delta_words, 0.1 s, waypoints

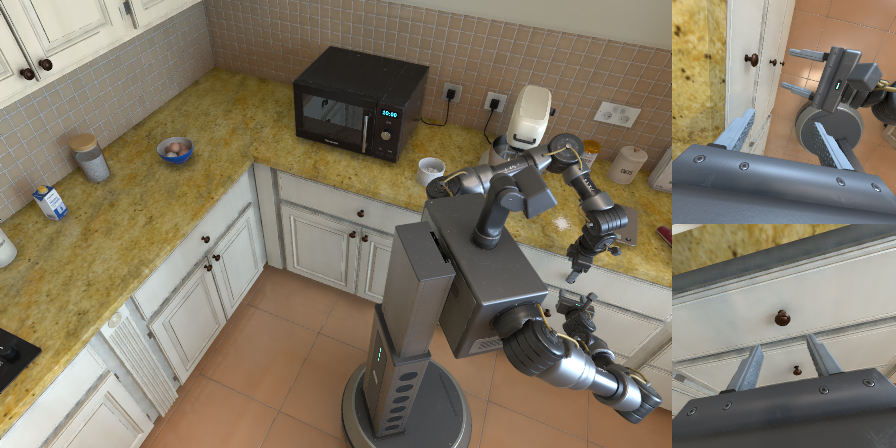R 893 1311 911, 37 38 85, 92 0 -40, 60. L 832 1163 918, 5 99 12, -39 14 -91, 78. Base. Camera 1398, 1 72 69, 100 -2 0

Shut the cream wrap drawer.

R left 5 up 3 near 11 tipleft 1 L near 1 tipaway 0 B500500500
